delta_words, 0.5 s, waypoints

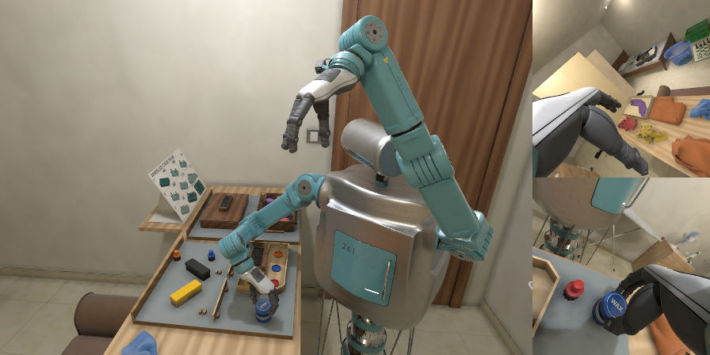R -16 778 792, 1 100 0, 81 0 -59, 47, tips 15 14 124, 24 76 125, 7 75 125. L 75 172 569, -13 98 -14, 66 19 72, 96, tips 15 12 123, 21 -106 124, 4 -106 125. Base. Camera 847, 0 39 92, 100 1 0

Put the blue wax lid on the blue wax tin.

R down 23 tipaway 0 close 15t501520497i499490498m500491497 L right 0 B500500500
